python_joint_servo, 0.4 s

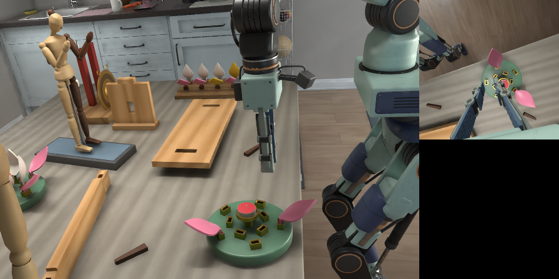R joints -20 43 47 94 -33 59 -98, 337 423 165, -3 1 -100, 9 100 1, 27. Torso joints 375. Base. Camera 297 1102 564, 20 -87 -46, -98 -17 -10
arm.servo_j([-0.356, 0.743, 0.823, 1.641, -0.572, 1.030, -1.704])
arm.gripper.move(0.027)
torso.move(0.375)
base.move(0.000, 0.000, 0.000)

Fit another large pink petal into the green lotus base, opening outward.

arm.servo_j([-0.073, 0.568, 0.832, 1.906, -0.483, 0.904, -1.710])
